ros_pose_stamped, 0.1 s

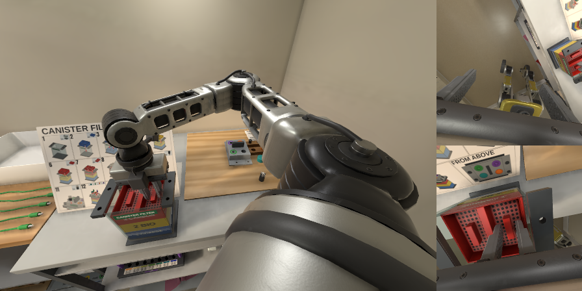R 377 -157 153, 0 0 -100, -70 -72 0, 23. L 362 178 417, 0 0 -100, 0 -100 0, 110. Base. Head -54 38. Camera 91 -70 506, 46 -64 -61, -81 -59 0
right_pose: {position: {x: 0.3767, y: -0.1569, z: 0.1528}, orientation: {x: 0.926, y: -0.377, z: 0.000, w: 0.000}}
right_gripper: {position: 0.0228}
left_pose: {position: {x: 0.3621, y: 0.1784, z: 0.4172}, orientation: {x: 1.000, y: 0.000, z: 0.000, w: 0.001}}
left_gripper: {position: 0.1100}
base: {forward: 0.0000, left: 0.0000, turn_left: 0.000}
head: {pan: -0.943, tilt: 0.661}

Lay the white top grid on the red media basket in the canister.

right_pose: {position: {x: 0.3768, y: -0.1568, z: 0.1723}, orientation: {x: 0.926, y: -0.377, z: 0.001, w: 0.000}}
left_pose: {position: {x: 0.3620, y: 0.1785, z: 0.4174}, orientation: {x: 1.000, y: 0.000, z: 0.000, w: 0.001}}
head: {pan: -0.942, tilt: 0.662}
